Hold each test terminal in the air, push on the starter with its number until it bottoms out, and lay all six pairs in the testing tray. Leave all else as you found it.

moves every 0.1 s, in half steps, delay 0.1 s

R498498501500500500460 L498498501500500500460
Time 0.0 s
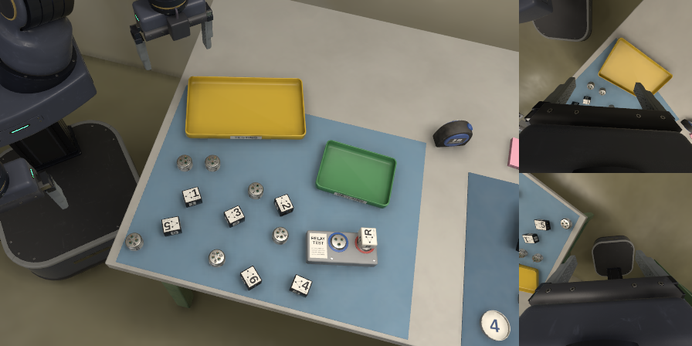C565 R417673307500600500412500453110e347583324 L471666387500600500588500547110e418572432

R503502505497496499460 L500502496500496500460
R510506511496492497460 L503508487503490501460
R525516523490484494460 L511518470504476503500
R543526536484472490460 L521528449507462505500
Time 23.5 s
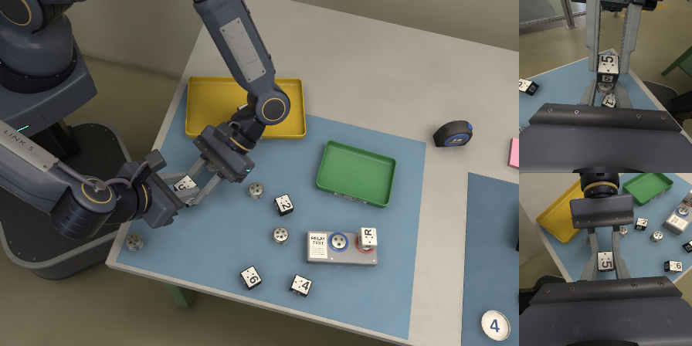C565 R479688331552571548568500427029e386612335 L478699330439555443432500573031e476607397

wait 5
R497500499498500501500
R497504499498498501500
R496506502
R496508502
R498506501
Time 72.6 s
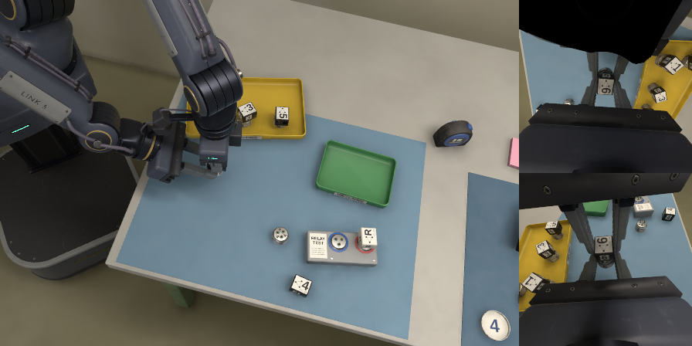C565 R490699346584554497497500400032e389609359 L491693346500600499503501600029e455585396

hold
hold
hold
R498504501501500502516 L498494501
hold
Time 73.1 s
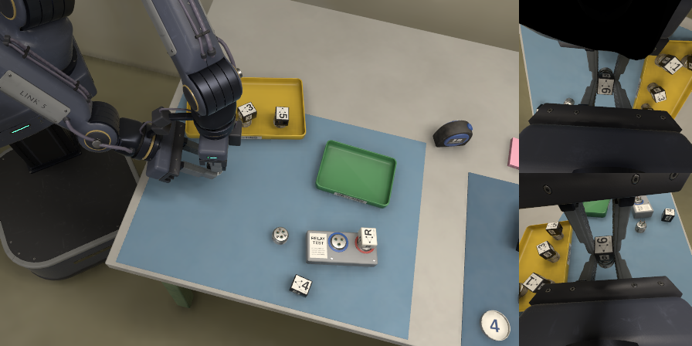C565 R490699346584554497497500400032e389609359 L491692346500600499503501600029e455585396

hold
R496506500
L496494500
hold
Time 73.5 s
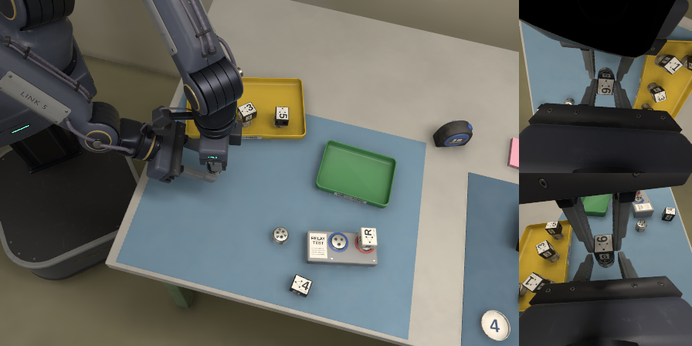C565 R490699346584554497497500400048e389609358 L491692346499600499503501600029e455584396

R494500501
R483500502 L503494501
R470498502 L507490501
R454496503 L512488501
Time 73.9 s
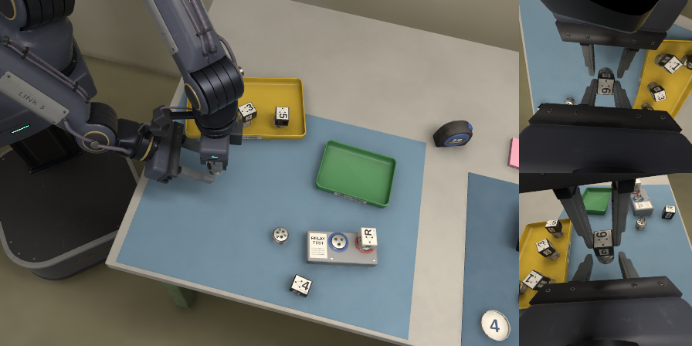C565 R487700346584554498497500400048e388608359 L492691346499600499503501600029e455584396

R445496503 L513486503
R453496504 L514488513500504500500
R463494503 L515490530500508500500
R479484502 L517496561502516499500
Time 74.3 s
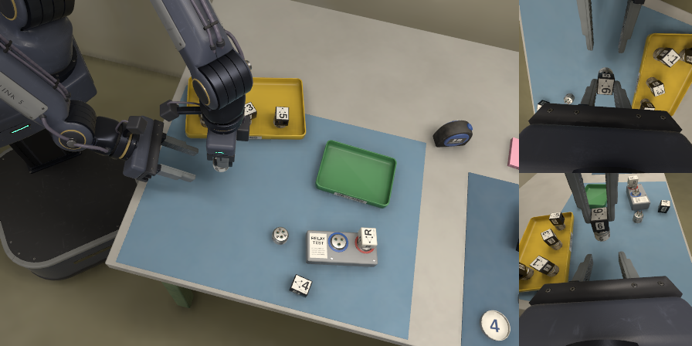C565 R478699346584554498497500400048e385603361 L496689350499600499507501600029e455584398

R487474502 L517502590502524499500
R494476501 L517504604500528500500
R496484502 L517504608500530500500
R497492499 L518506610502530499500
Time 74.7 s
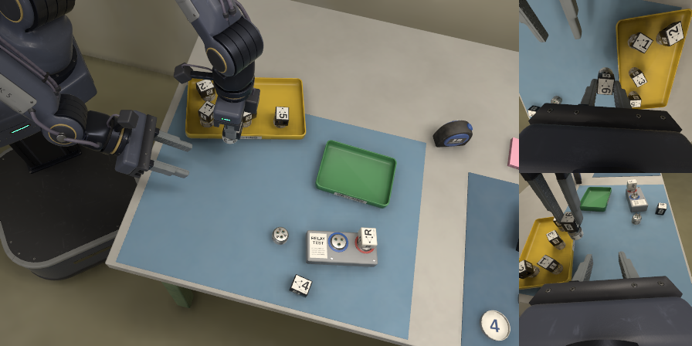C565 R477695346584554498497500400048e383600361 L500690371499600499527501596029e453582408

L517506608501530497500
L518506605502528499500
L516508602500528500500
L513520583500524500500
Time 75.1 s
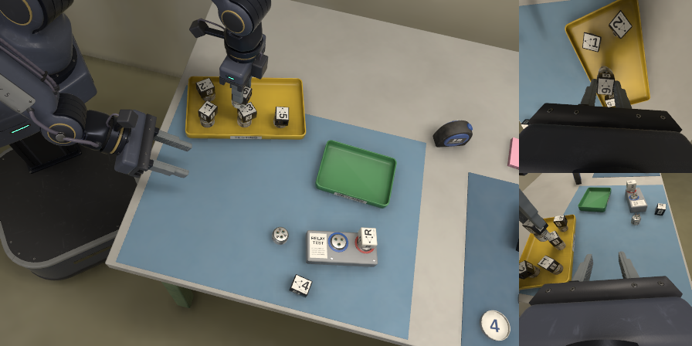C565 R477694346584554498497500400048e383599361 L503692390500600500544500590029e450580415

L510534569502518499500e517514520
L505544545502512499500e526520511
L501548524
L498542505499502498500
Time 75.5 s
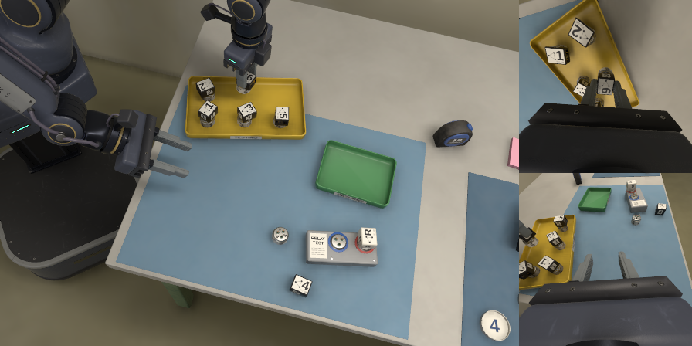C565 R477695346584554498497500400048e383600360 L505701400500600500552500585029e455584417

L498534501
L498522501
L498514501500500500514
hold
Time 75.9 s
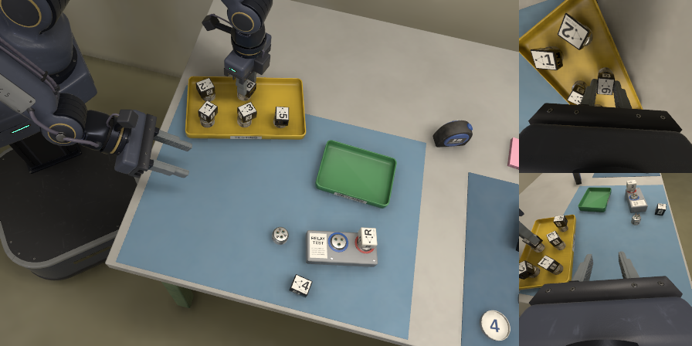C565 R477694346584554498497500400048e383600360 L505707400500600500553500585029e458586416

hold
hold
hold
L496498502
